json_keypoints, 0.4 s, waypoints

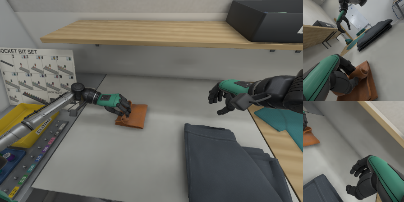R 448 -163 985, 15 6 -99, 92 36 16, 30, tips 15 24 125, 21 69 125, 4 69 126, -13 70 121, -28 72 109. L 480 194 840, 3 -49 -87, -1 87 -49, 3, tips 17 -42 122, 21 -61 126, 4 -61 125, -12 -55 122, -27 -57 109. Base. Head 8 38. Camera 140 12 1296, 70 11 -71, 14 -99 -2
{"right": {"points": [429.8, -170.2, 1103.5, 424.7, -172.1, 981.1, 470.7, -154.3, 989.1], "thumb": [14.8, 24.4, 124.8], "index": [21.3, 69.2, 125.3], "middle": [4.0, 69.3, 125.5], "ring": [-12.7, 69.7, 121.4], "little": [-27.9, 71.6, 109.2]}, "left": {"points": [475.5, 253.3, 944.8, 479.4, 204.3, 834.8, 479.7, 184.2, 846.2], "thumb": [16.6, -42.5, 122.0], "index": [21.4, -60.5, 125.5], "middle": [3.8, -60.7, 125.1], "ring": [-12.3, -55.0, 122.1], "little": [-27.2, -56.9, 109.3]}, "base": [0.0, 0.0, 0.000], "head": [0.139, 0.665]}

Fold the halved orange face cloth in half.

{"right": {"points": [430.0, -170.3, 1103.7, 424.8, -172.3, 981.2, 471.0, -154.5, 989.2], "thumb": [15.0, 24.5, 124.8], "little": [-27.9, 71.7, 109.2]}, "left": {"points": [476.7, 255.5, 941.6, 480.1, 204.4, 832.6, 480.5, 187.1, 842.6], "thumb": [17.4, -59.6, 114.2], "index": [20.0, -46.3, 119.9], "middle": [4.4, -54.0, 122.2], "ring": [-12.3, -55.5, 122.0], "little": [-27.1, -56.8, 109.3]}, "head": [0.139, 0.662]}
